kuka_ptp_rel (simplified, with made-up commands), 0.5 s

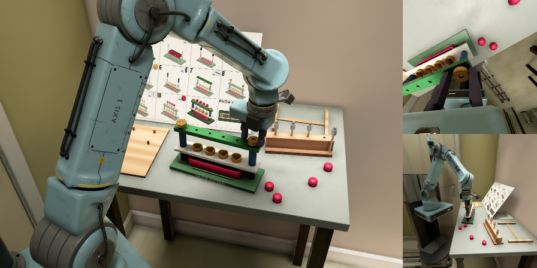R joints -17 28 -23 106 -1 56 141, 538 1 148, 0 0 -100, 20 -98 0, 36. Torso joints 524. Base. Camera -27 -457 736, 50 60 -62, 75 -66 -3

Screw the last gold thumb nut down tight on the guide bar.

PTP_REL {A1 11.10, A2 -0.01, A3 16.80, A4 -2.60, A5 -10.51, A6 0.23, A7 -48.40}
